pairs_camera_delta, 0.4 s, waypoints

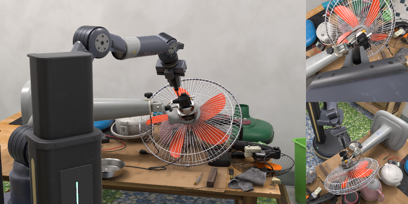R 90 -75 1767, 20 62 76, 95 8 -31, 21. Camera 683, 1 -98 -22

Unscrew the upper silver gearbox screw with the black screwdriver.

position x=+0 y=+2 z=+2 rotation rx=+0.4 ry=+0.0 rz=+0.0 grip=-20
